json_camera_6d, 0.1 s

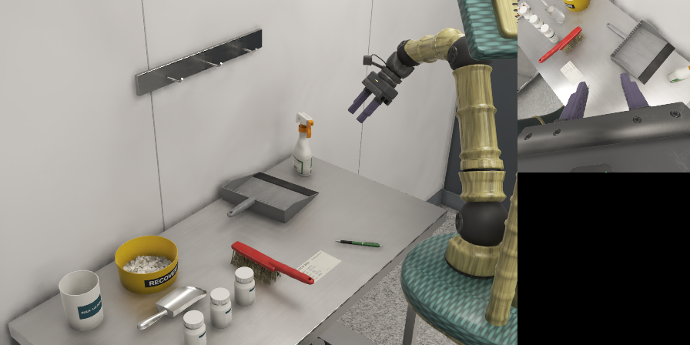R 283 -169 1898, -64 74 23, -28 -49 82, 52. Camera 1181, -1 -86 -51
{"arm": {"position": [0.283, -0.169, 1.898], "rotation": [-0.718, -0.460, -0.522, -0.281, -0.494, 0.822], "gripper": 0.052}}

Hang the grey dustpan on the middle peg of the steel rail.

{"arm": {"position": [0.236, -0.138, 1.918], "rotation": [-0.732, -0.353, -0.582, -0.366, -0.517, 0.774], "gripper": 0.052}}
